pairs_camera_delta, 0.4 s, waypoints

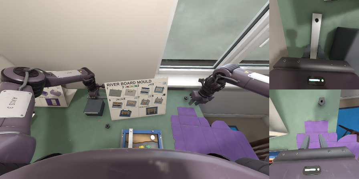R 410 98 627, 0 61 79, 100 2 -2, 32. L -326 66 803, 0 61 79, -2 79 -61, 24. Base. Head 0 52. Camera 690, 0 -61 -79

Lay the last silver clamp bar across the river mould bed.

R: position x=+0 y=+0 z=+0 | L: position x=+0 y=-94 z=-122 grip=-13 | base forward=+0 left=+0 turn_left=+0.0
